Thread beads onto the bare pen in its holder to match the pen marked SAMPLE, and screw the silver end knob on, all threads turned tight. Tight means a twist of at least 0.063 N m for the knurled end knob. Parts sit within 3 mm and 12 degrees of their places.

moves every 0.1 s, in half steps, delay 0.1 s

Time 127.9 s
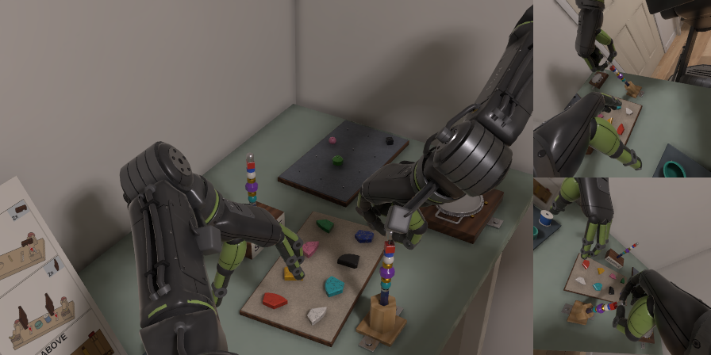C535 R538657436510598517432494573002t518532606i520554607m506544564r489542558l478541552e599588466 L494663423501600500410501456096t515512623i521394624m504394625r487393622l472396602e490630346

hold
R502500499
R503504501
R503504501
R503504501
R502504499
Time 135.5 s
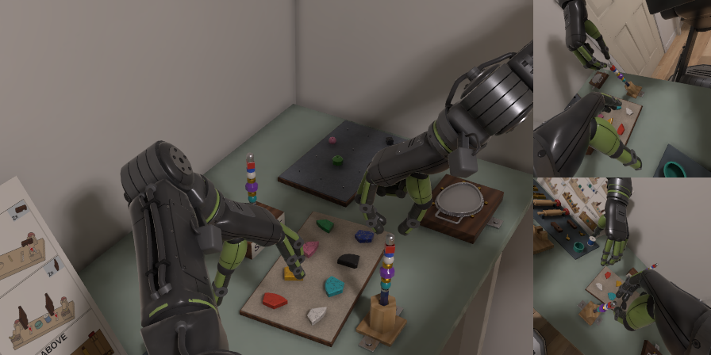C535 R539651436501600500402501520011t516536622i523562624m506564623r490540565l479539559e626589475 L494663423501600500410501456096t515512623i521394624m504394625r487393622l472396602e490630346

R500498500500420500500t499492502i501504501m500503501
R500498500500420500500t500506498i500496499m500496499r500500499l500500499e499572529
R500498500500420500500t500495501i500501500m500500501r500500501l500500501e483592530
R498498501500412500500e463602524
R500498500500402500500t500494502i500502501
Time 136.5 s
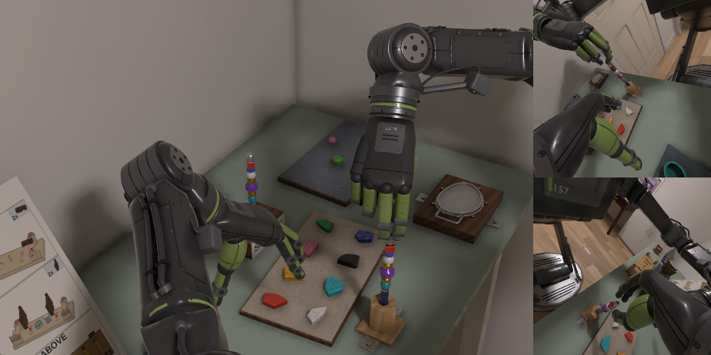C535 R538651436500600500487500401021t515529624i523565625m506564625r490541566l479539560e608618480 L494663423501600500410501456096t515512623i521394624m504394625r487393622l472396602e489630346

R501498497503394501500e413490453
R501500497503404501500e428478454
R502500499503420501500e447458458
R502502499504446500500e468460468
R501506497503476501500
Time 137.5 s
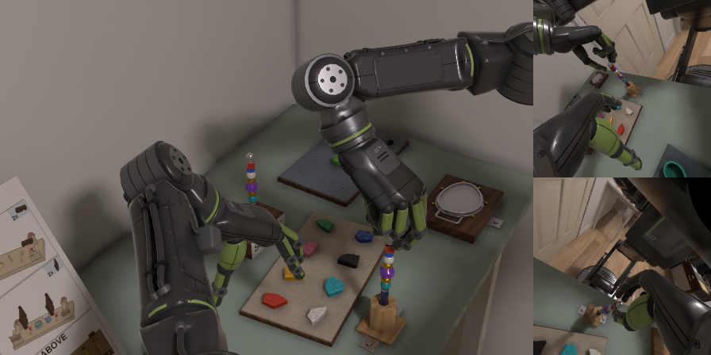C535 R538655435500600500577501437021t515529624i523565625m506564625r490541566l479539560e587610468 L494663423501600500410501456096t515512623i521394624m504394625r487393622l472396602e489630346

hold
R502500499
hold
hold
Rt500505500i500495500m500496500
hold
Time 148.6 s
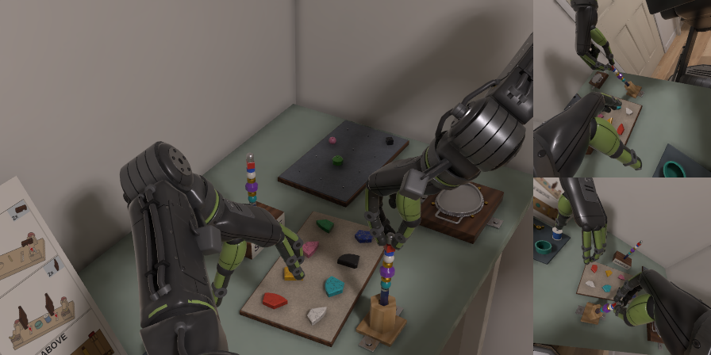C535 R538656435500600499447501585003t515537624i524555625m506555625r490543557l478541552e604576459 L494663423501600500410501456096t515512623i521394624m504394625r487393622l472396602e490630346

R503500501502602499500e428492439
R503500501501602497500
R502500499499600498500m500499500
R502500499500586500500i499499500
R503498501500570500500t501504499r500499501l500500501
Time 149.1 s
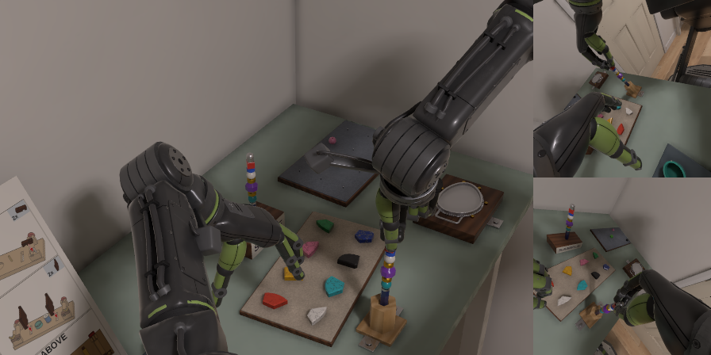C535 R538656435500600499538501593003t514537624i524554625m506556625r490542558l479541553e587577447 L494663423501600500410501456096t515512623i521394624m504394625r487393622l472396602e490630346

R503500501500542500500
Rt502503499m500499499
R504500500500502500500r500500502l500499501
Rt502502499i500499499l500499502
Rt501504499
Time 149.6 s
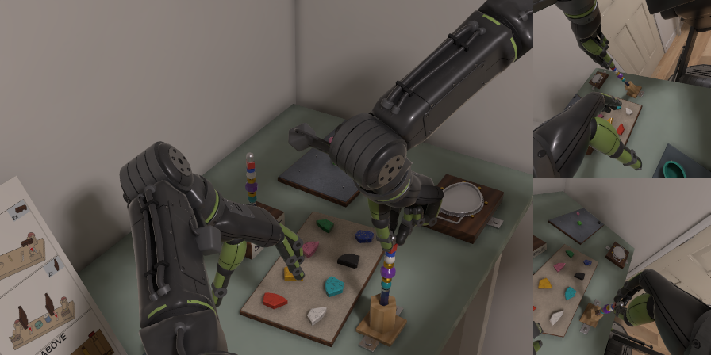C535 R538656435500600500560500580004t515536624i523555625m506556624r490541560l478540554e585578446 L494663423501600500410501456096t515512623i521394624m504394625r487393622l472396602e489630346

Rt501506498i499498499
Rt501509498i499497499m500498500r500500499l501501499
R503498501500498500500t501504499i500498500m500499500l500500499
R503498501500494500500t500499500i501500500m500500499r500499500l500499500e502496496
R503498501500480500500t500497500i500502500m500502500r500500501l500499501e507492500
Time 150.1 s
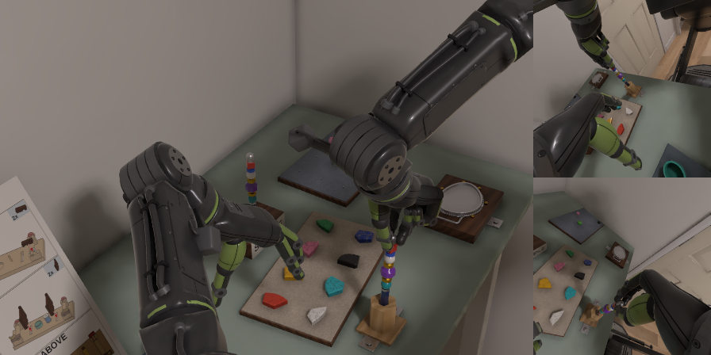C535 R538656435500600500559500580003t515537624i524555625m506556625r490542560l478540555e585577446 L494663423501600500410501456096t515512623i521394624m504394625r487393622l472396602e490630346

R503498501500456500500t500495500i500504500m500505500
R503500501498430501500t500493500i500508500m500508501r500500501l500500501
R504500502499406503500i500507500r500500502l500500502e548488534
R504498502499394503500t500497500r500499503
R504496500501392502500r500499503
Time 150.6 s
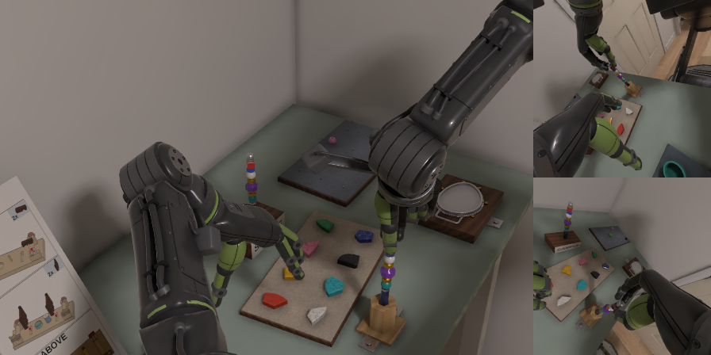C535 R538656435500600499502501600019t515529624i524563625m506564625r490541562l478539557e596575453 L494663423501600500410501456096t515512623i521394624m504394625r487393622l472396602e490630346

R503496501501390502500r500500502l501500502e578512562
R503498501498390501500r500500502
R503498501498392501500e589538572
R502498499499394503500l500500501
R502498499499400503500
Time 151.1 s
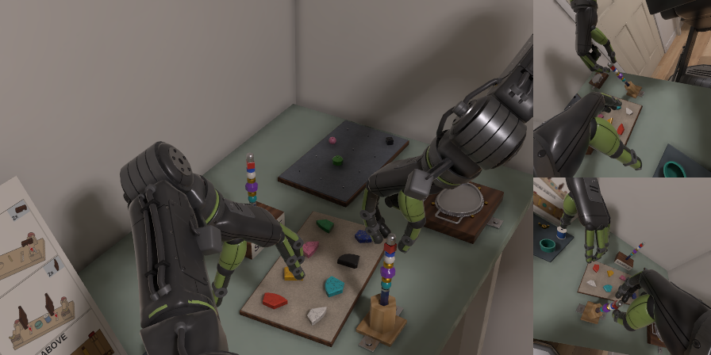C535 R539656435501600499416501554020t515529624i524564625m506564625r490541566l479539559e618582470 L494663423501600500410501456096t515512623i521394624m504394625r487393622l472396602e490630346

R501498502498412501500e560546538
R498496501498422501500
R499496498499426503500
R500498500501426502500e508568531
R498498501500426500500e493588533
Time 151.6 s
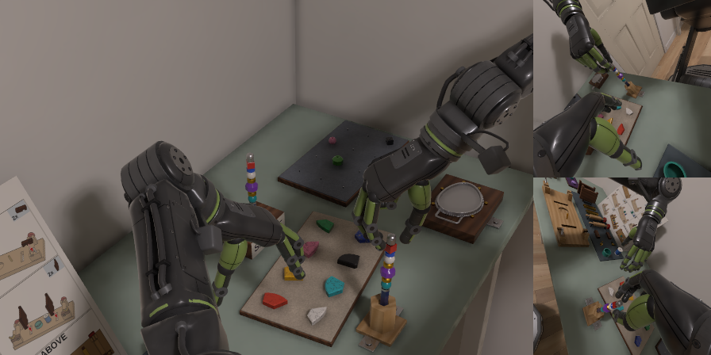C535 R539656435501600500401501485020t515529624i524564625m506564625r490540566l479539560e627592477 L494663423501600500410501456096t515512623i521394624m504394625r487393622l472396602e490630346

R501498502500422500500e478598528
R501498502501412502500e460602519
R500498500501404502500e442586506
R501500497500396500500
R500498496500392500500
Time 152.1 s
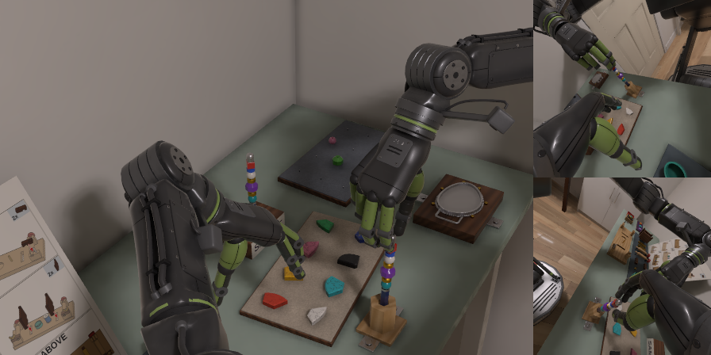C535 R538656436501600501440501420020t515529624i524564625m506564625r490540566l479539560e620616483 L494663423501600500410501456096t515512623i521394624m504394625r487393622l472396602e490630346

R500498496501390502500e404510469
R501498497501388502500e403492460
R501498497503388501500
R501498497503394501500e417482451
R501498497503412501500e436462456
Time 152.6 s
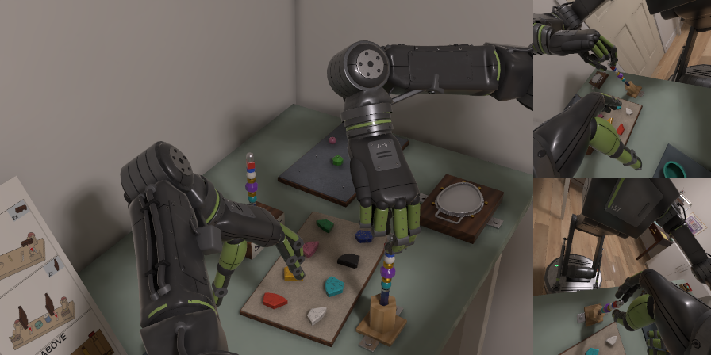C535 R538656435499600499538500407020t515529624i524564625m506564625r490540566l479539560e597620475 L494663423501600500410501456096t515512623i521394624m504394625r487393622l472396602e489630346

R501498497504434500500e457454463
R502498499504466500500
R501498502503490501500
hold
hold
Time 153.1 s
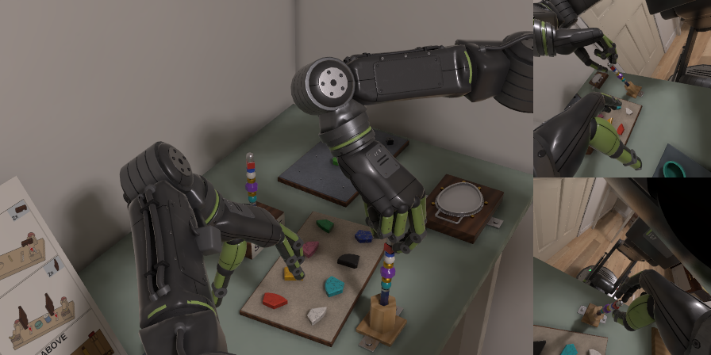C535 R538656435499600500577501437020t515529624i524564625m506564625r490540566l479539560e587613468 L494663423501600500410501456096t515512623i521394624m504394625r487393622l472396602e489630346

Rt500505500i500496500m500495500
hold
R503498498500500500500i500495500
Rt500504500i500495500m500495500
R502498499t500504500i500496500
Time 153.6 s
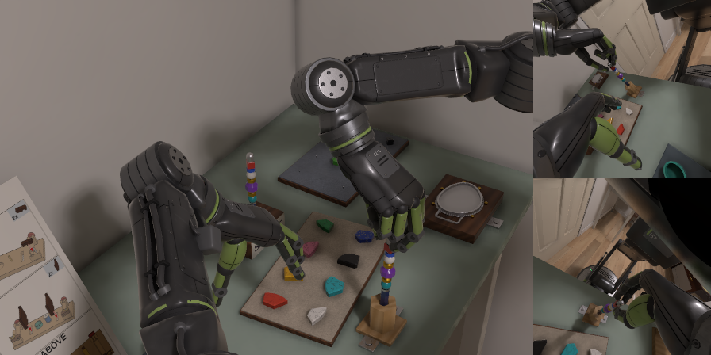C535 R538656435500600501577501437010t515534624i524559625m506559625r490540566l479539560e587613468 L494663423501600500410501456096t515512623i521394624m504394625r487393622l472396602e489630346

Rt501505499i499498499m500497499
Rt501514496i498494498m500494497r500500497l500500498
Rt501509497i499496499m500496498l501500497
R502498499500508500500t500507497
R502496499500530500500m500495498r500500497l501501497
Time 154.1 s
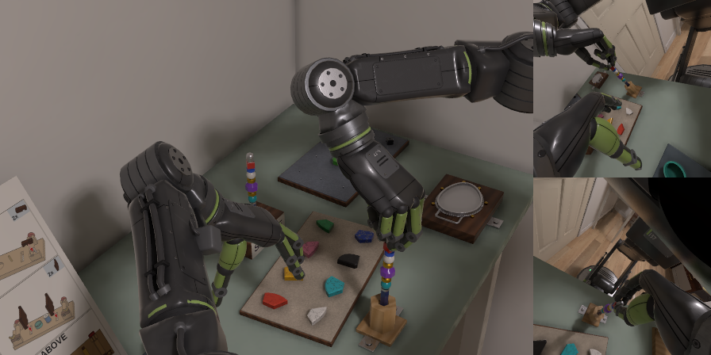C535 R538656435500600501577501436003t515538624i523556625m506557625r490540563l479539557e587613468 L494663423501600500410501456096t515512623i521394624m504394625r487393622l472396602e489630346

R504498500500556500500m500496498e535498525
R506498501500580500500r500500497l500500498
R504496502500596500500t501508498m500496498r499500497l500500498e572498542
R503496501500602500500t502510497i499496498m500495497l500500498
R503496501498602501500t502512496i499495498m499493497r500501497l500501498e589488536
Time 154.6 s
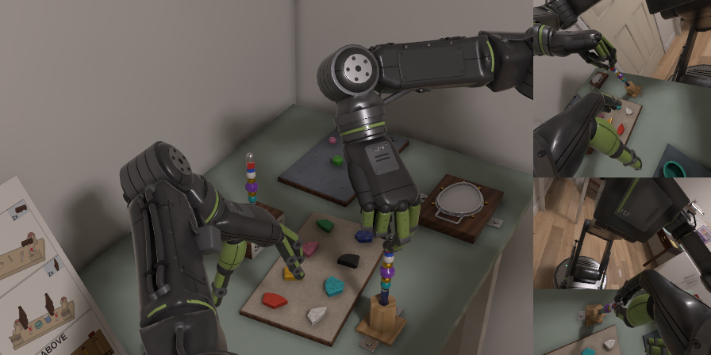C535 R538656435500600501531501405003t515538623i523555625m506557625r490540560l479540555e599613475 L494663423501600500410501456096t515512623i521394624m504394625r487393622l472396602e489630346

R503496501498604501500l500501498
R502496499500604500500t502512496r500501498e586472519
R503498498500600500500m500494497r499501498
R503498498498596501500i499495498l500501499e564452500
R502496499499588503500
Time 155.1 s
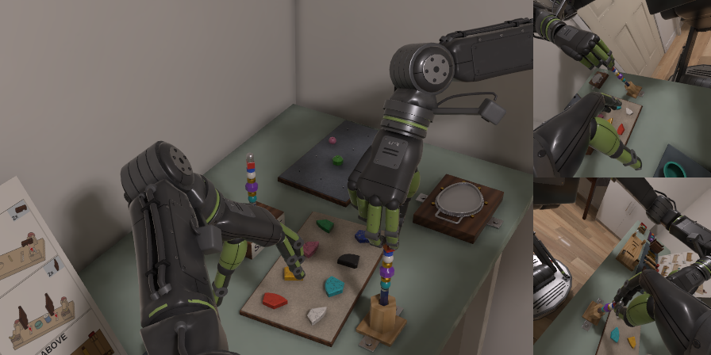C535 R538656436502600501433502425002t515538623i524555625m506556625r490542557l478541552e624604481 L494663423501600500410501456096t515512623i521394624m504394625r487393622l472396602e489630346

R502496499501580502500e529438482
R502498496500576500500t501510497r500501500
R502498496500574500500
R502498499500574500500e488456477
R502498499499578498500e471470481
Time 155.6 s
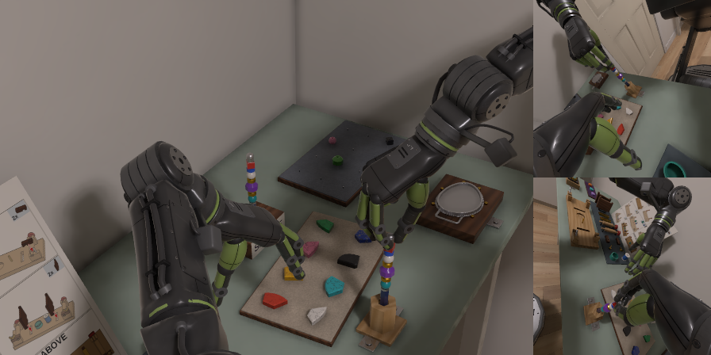C535 R539656435501600500401501489002t515538624i524555625m506556625r490542556l478542551e627589475 L494663423501600500410501456096t515512623i521394624m504394625r487393622l472396602e490630346

R502500499499584498500t500509496i499496498m500495498
R502500499502590499500t500509497m500496498
R502498499502596499500t500508497e425452446
R502498499500602500500t500510497i498494498m500495498
R502500499500604500500t501512496i498493498m500494498e415464433
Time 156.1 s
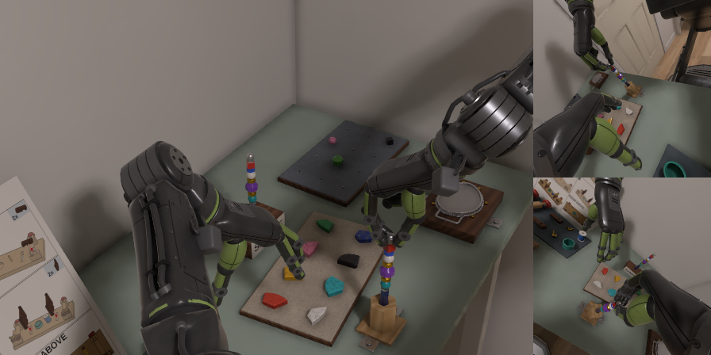C535 R539656435501600499419501558002t515538623i524556624m506556625r490543556l478542551e615581468 L494663423501600500410501456096t515512623i521394624m504394625r487393622l472396602e490630346

R503498501502602499500t501513495m500493497
R503498501501602497500m499494497
R504500500499602498500t501512496i499494498m499495498e432498446
R504500500500602500500t500511496i499495498
R503498501502594499500m500496498
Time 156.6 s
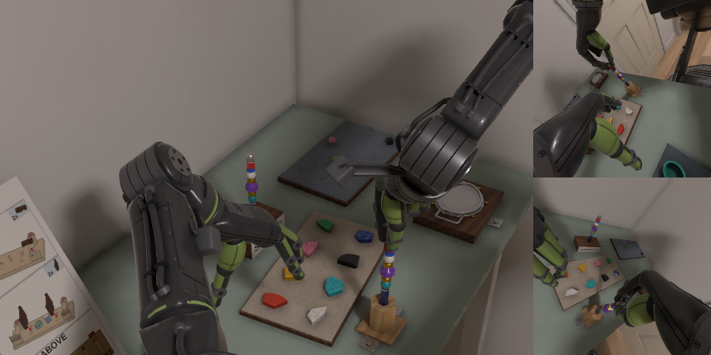C535 R538656435500600499502501600002t515538624i523555625m506555624r490543556l478542551e594575452 L493663423501600500410501456096t515512623i521394624m504394625r487393622l472396602e490630346

R503498501499578498500t500510496
R503498501499556498500t501510497m500497498
R503500501500528500500m500496498
Rt501509498i499497499m500497499
R504498500t501507498
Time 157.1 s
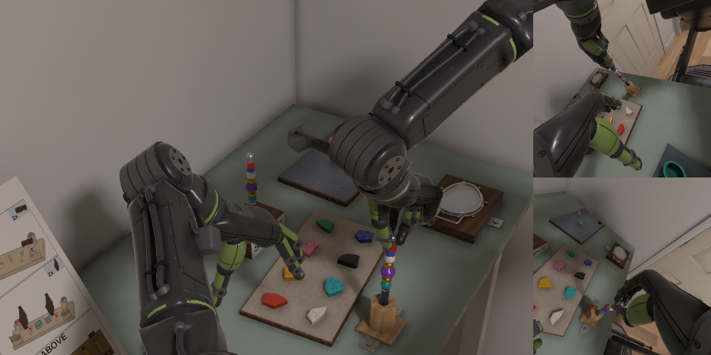C535 R538656435500600500560500580002t514538624i523555624m506556625r490543556l478542551e585578446 L494663423501600500410501456096t515512623i521394624m504394625r487393622l472396602e489630346

Ri500498499m500497499
R503498501500500500500
Ri499497499
Rt501505498i499498499m500498499
R503500501500496500500t500501500i500499500m500499500
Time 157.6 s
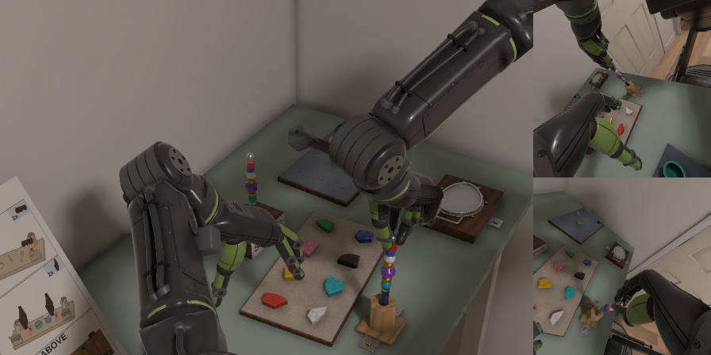C535 R538656435500600500560500580003t515538624i524555625m506556625r490543556l478542551e585578446 L494663423501600500410501456096t515512623i521394624m504394625r487393622l472396602e489630346

R503500501500488500500t500498500i500501500m500501500
R503498501498466501500t500497500i500504500m500504500e515490505
R506498501498440501500t500495500i500506500m500507500
R506498501501414502500t500493500i500508500m500508500r500499504l500500503
R503498501501398502500i500505501m500505500l500499504
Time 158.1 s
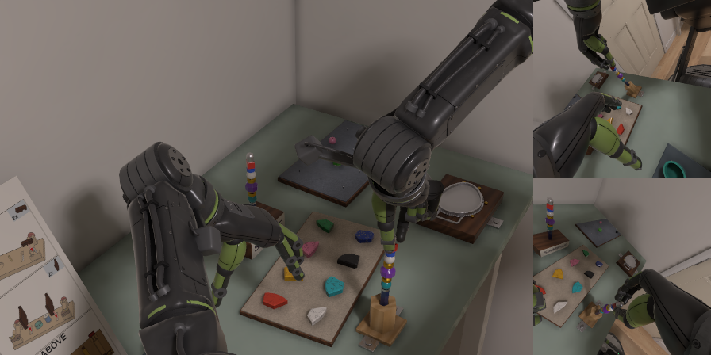C535 R538656435500600499530501595012t515533624i524560625m506561625r490543556l478542551e588576448 L494663423501600500410501456096t515512623i521394624m504394625r487393622l472396602e490630346

R503498501499392503500t500497500r500498507l501498506e566496551
R503498501499390503500l501499503
R503498501500390500500r500499505e582520569
R503498501500392500500r500500502l500500502
R503498501499394503500i500501500r500500502e588546567
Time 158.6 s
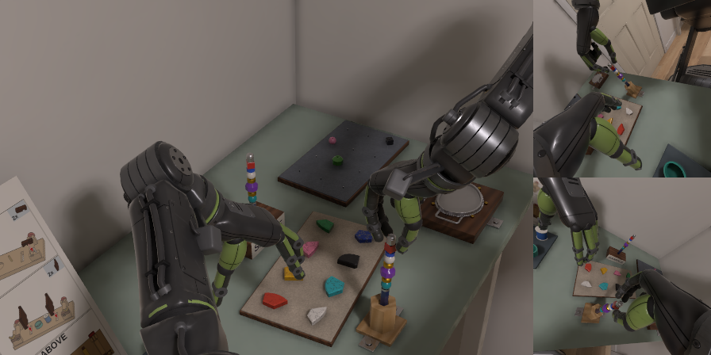C535 R539656435501600500434501575020t515529624i524564626m506564625r490540564l479540557e606577462 L494663423501600500410501456096t515512623i521394624m504394625r487393622l472396602e490630346

R502498499499396503500
R500496500498408501500r500500501
R500496500498418501500l501499501e547544532
R500498500498424501500
R500498500498426501500e516558528
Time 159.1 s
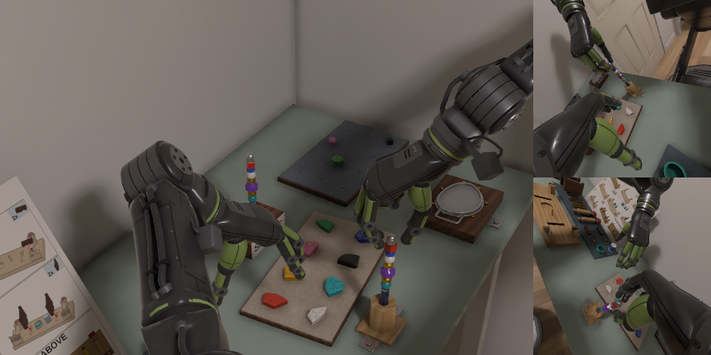C535 R539656435501600500400501497020t515529624i524565626m506564625r490540566l479539559e625589475 L494663423501600500410501456096t515512623i521394624m504394625r487393622l472396602e490630346

R498498501499424503500e502582532
R501498502501422502500e484588527
R501498502500418500500
R500498500500412500500
R501498497501404502500
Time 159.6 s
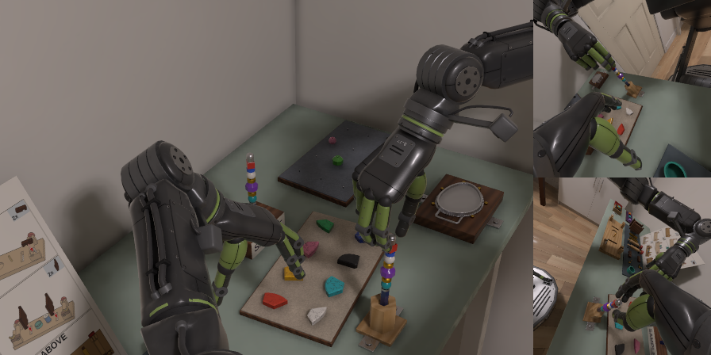C535 R538656436501600500434501425020t515529624i524565626m506564625r490540566l479539559e622610482 L494663423501600500410501456096t515512623i521394624m504394625r487393622l472396602e490630346

R501498497501396502500e423528487
R499498498500390500500
R498498497500388500500
R500500496501390502500e402506458
R501500497503390501500
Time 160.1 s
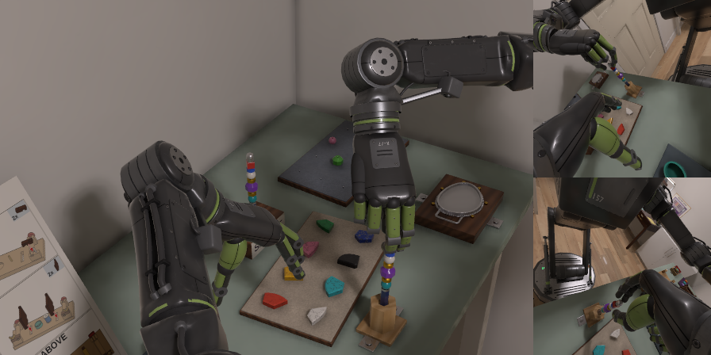C535 R538656435500600500528500404020t515529624i524565626m506564625r490540566l479539559e599616476 L494663423501600500410501456096t515512623i521394624m504394625r487393622l472396602e489630346

R502498499503402501500e426494455
R501500497503420501500e446482461
R502500499503450501500e468474473 L502498499
hold
hold
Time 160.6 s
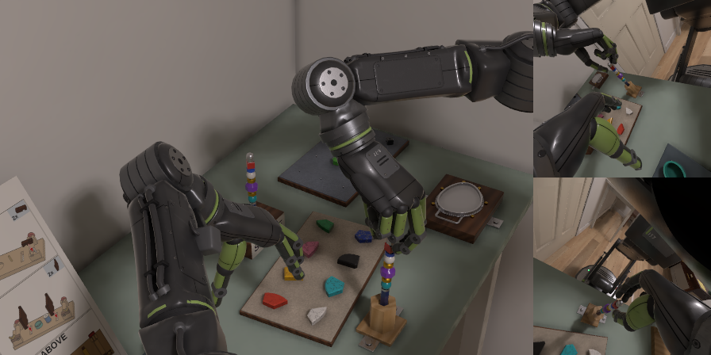C535 R538656435499600500577500437020t515529624i524565626m506564625r490540566l479539559e587613468 L494663423501600500410501456096t515512623i521394624m504394625r487393622l472396602e489630346

hold
hold
Rt500504500i500495500m500496500
hold
Rt500504500i500494500m500496500
Rt500504500i500494500m500495500
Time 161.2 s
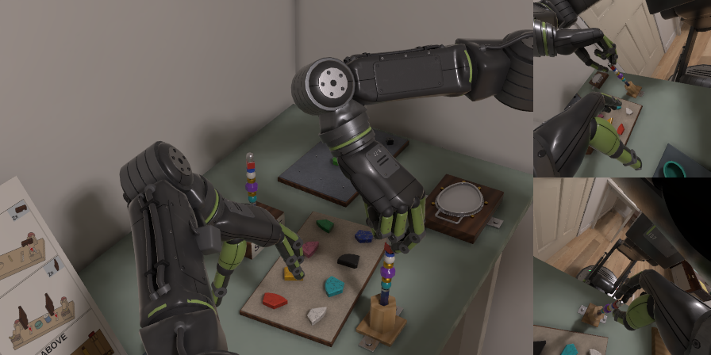C535 R538656435500600500577500436014t515532624i524561626m506561625r490540566l479539559e587612468 L494663423501600500410501456096t515512623i521394624m504394625r487393622l472396602e489630346

Ri500496500
Rt500504500m500496500
Rt500501500i500498500m500499500
Rt501509497i499494498m500496498r500500498l500500499
R502498499500506500500t501513495i498492497m500494497r500500497l500500497
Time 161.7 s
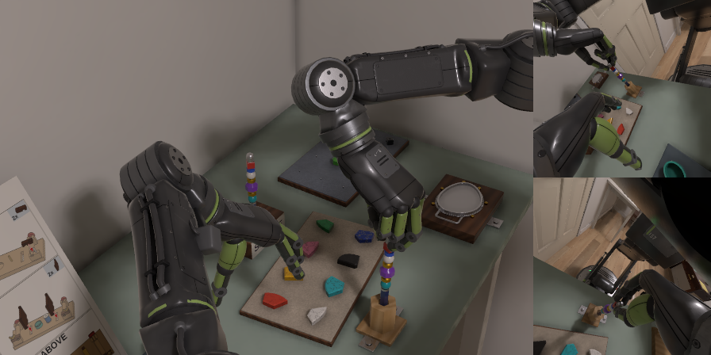C535 R538656435499600500577501436005t515536624i524555626m506557625r490540566l479539559e587612468 L494663423501600500410501456096t515512623i521394624m504394625r487393622l472396602e489630346

R503498501500530500500t501509497i499495498m500496498l501500497
R503496501500556500500i499495498m500495498r500500497
R503496501500580500500t502509497r500500497l501501498e556500535
R504498500500596500500t502510497i499494498m500494498l500500498
R504496500500602500500t502511496r500500497l500500498e582492540
